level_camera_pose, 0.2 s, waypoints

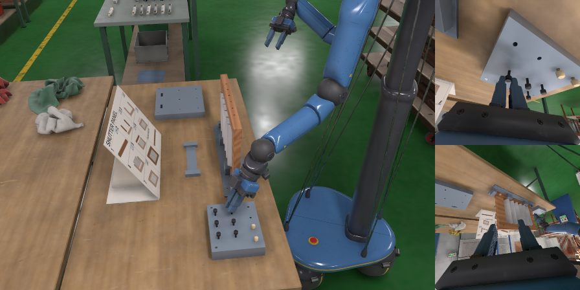R 232 640 1634, -45 68 -58, 79 0 -61, 45. L 26 907 904, -45 87 -22, 43 0 -90, 12. Base. Camera 982, -1 59 81, 100 2 0
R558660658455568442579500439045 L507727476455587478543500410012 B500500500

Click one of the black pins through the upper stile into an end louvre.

L507723476455587478543500410000
